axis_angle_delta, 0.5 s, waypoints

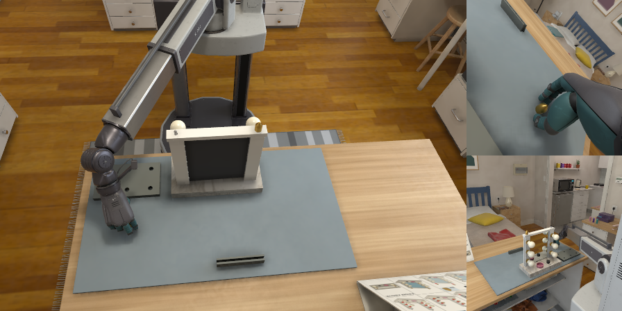R 787 -252 24, 0 0 -100, 92 39 0, 28, tips 15 25 122, 24 69 123, 7 68 123, -8 31 78, -18 32 70. Base. Camera 1184 1 973, -56 7 -83, 5 100 5

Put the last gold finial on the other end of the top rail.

position: 0.0 0.0 0.0; gripper: 1.2; thumb: 0.0 1.1 -0.2; index: -0.1 -0.9 -0.1; middle: -0.1 -0.8 -0.2; ring: 0.0 0.0 0.0; little: 0.0 0.0 0.1
base: 0.0 0.0 0.0
